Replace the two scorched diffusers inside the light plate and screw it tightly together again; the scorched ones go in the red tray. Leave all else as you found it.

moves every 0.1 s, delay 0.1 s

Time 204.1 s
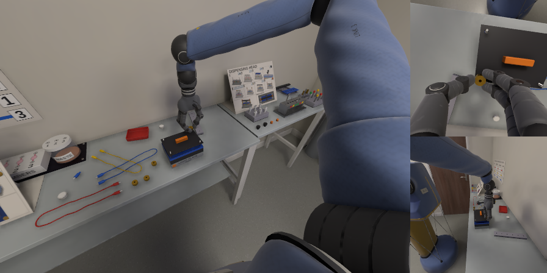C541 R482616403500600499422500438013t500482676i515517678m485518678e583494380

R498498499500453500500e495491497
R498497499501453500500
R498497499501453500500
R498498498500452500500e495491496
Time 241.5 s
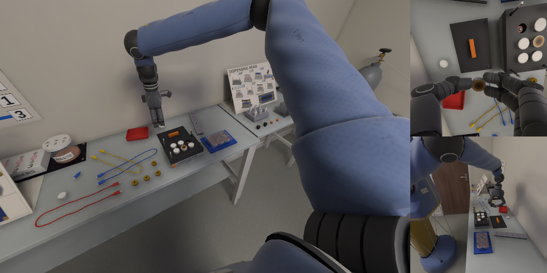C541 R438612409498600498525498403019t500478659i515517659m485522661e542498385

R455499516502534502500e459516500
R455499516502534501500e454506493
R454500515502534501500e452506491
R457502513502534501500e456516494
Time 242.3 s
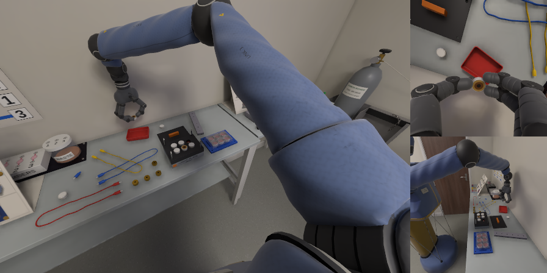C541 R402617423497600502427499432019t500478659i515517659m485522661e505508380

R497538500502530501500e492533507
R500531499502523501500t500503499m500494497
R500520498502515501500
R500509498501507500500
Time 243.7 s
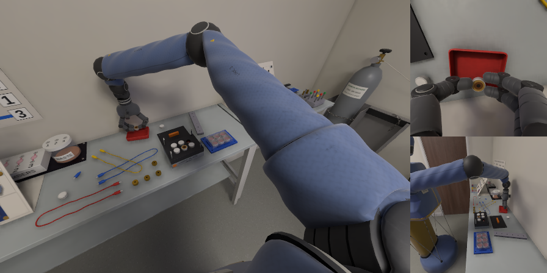C541 R400635423498600506403500476019t500477659i515517659m485521661e501522383

R499503497
R500503498
R500503499
R500504499
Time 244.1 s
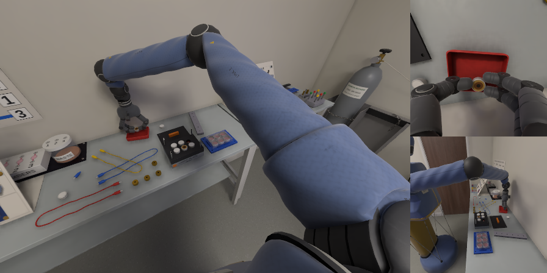C541 R400638423498600506403500476019t500477659i515517659m485521661e501524383

R500504498
R500504498
Rt500502499m500497499
Rt500499500m500499500
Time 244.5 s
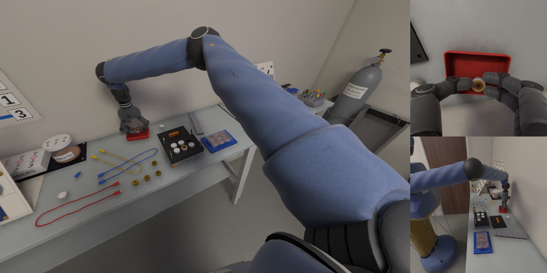C541 R400640423498600506403500476019t500477659i515517659m485521661e501525384

Rt500498500i500502500m500502500
Rt500497500i500503500m500503500
Rt500497500i500506500
hold
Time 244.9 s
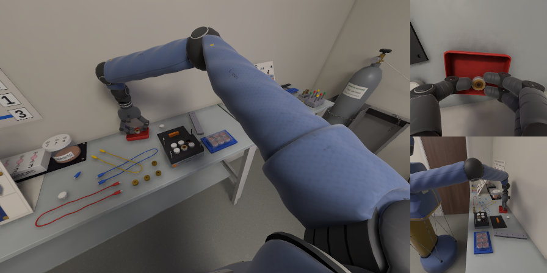C541 R400640423498600506403500476023t500475659i515519659m485523661e501525384

Ri500504501
Rt500500499m500500499
hold
hold
Ri500501500
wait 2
R499491499
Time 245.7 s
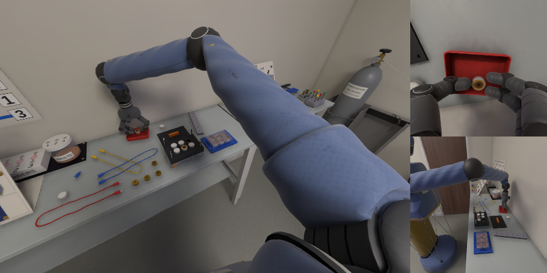C541 R400640423498600506403500476027t500474658i515524660m485524660e501525384

R500482499t500498500i500502500m500502500
R505475501500499500500
R511473504499497500500
R526481510498496500500e517488504
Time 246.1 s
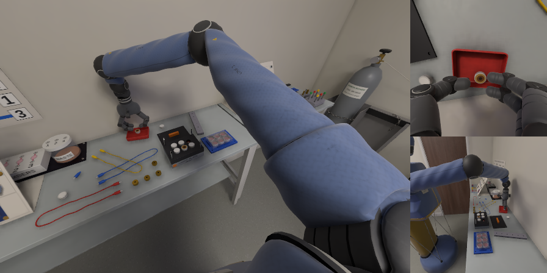C541 R401632424498600506403499475030t500473658i515526660m485525660e503521384

R540491517498495499500
R546496520497495499500
R546500520497495499500
R543502519498495499500
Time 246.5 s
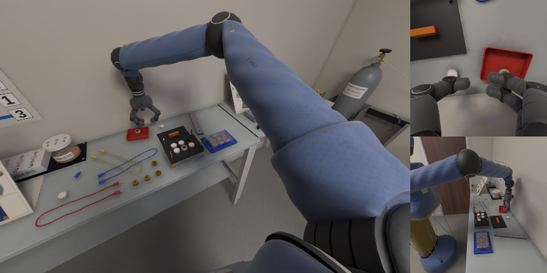C541 R418629431498600502405499468031t500472658i515526660m485526660e516517387

R537505516498495499500e522503506
R524509509499496499500e510505504
R511511503499497499500e500507502
R503508501e495508501
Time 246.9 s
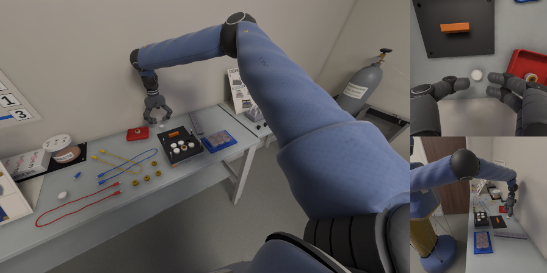C541 R432632437499600500408499461031t500472658i515526660m485526660e527517389

hold
hold
hold
hold
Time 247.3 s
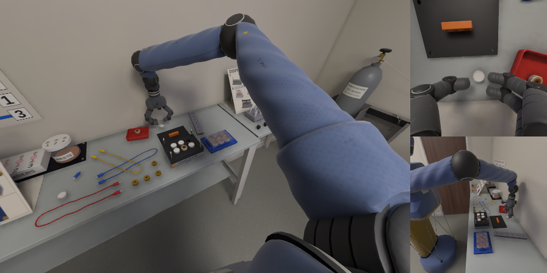C541 R432634438499600499408499460031t500472658i515526660m485526660e527518389

hold
hold
R500504498
R500509498
R499511498
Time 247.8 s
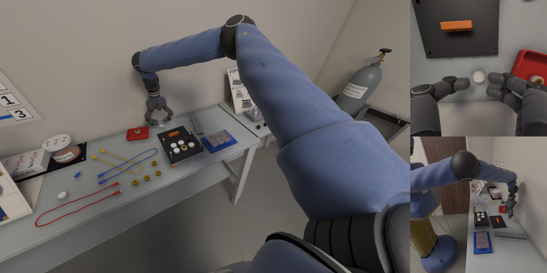C541 R432635438499600499408499460031t500472658i515526660m485526660e527518390

R499511499
R499510499
R499507498
R500503498
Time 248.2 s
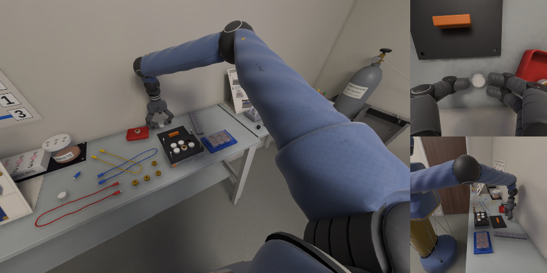C542 R432641438499600499408499461031t500472658i515526660m485526660e526522390

hold
hold
Rt500505500i500496500m500496500
R499499499t500512500i500489500m500489500
Rt500503500i500499500m500499500
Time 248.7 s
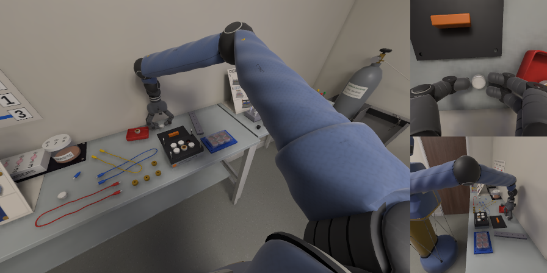C541 R432641437499600499408499461030t500473658i515525660m485525660e527523391

Rt500501500i500498500m500498500
Rt500498500i500499500m500498499
Rt500500499i500496499m500496499
Rt500502498i500495498m500495498
